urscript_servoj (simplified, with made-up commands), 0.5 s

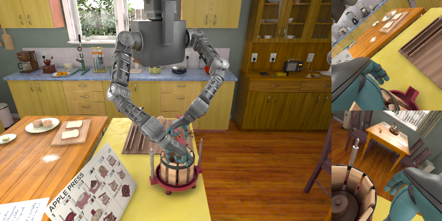R joints 34 24 -24 63 64 -67 -52, 616 -229 1070, -6 5 -100, 58 82 1, 70, tips 15 4 125, 24 89 126, 6 89 125, -10 40 66. L joints 64 1 -94 58 106 -60 -80, 451 -129 1076, 2 0 -100, 57 82 1, 70, tips 15 -4 124, 23 -89 126, 6 -89 125, -10 -40 66. Torso joints 738. Base. Camera 1245 -629 1692, -79 43 -44, 47 88 0
right: servoj([0.5903, 0.4188, -0.4261, 1.0927, 1.1216, -1.1693, -0.9040])
right: rq_move(70)
right: set_thumb([0.015, 0.004, 0.125])
right: set_index([0.024, 0.089, 0.126])
right: set_middle([0.006, 0.089, 0.125])
right: set_ring([-0.010, 0.040, 0.066])
left: servoj([1.1112, 0.0211, -1.6362, 1.0111, 1.8567, -1.0520, -1.3911])
left: rq_move(70)
left: set_thumb([0.015, -0.004, 0.124])
left: set_index([0.023, -0.089, 0.126])
left: set_middle([0.006, -0.089, 0.125])
left: set_ring([-0.010, -0.040, 0.066])
set_torso([0.738])
set_base([0.000, 0.000, 0.0000])

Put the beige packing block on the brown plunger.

right: servoj([0.3942, 0.6020, -0.3265, 1.5089, 1.0960, -1.2121, -0.6190])
right: rq_move(155)
right: set_thumb([0.015, 0.021, 0.125])
right: set_index([0.024, 0.073, 0.126])
right: set_middle([0.006, 0.073, 0.125])
left: rq_move(69)
left: set_index([0.023, -0.090, 0.126])
left: set_ring([-0.010, -0.041, 0.065])
set_base([0.000, 0.000, 0.0003])
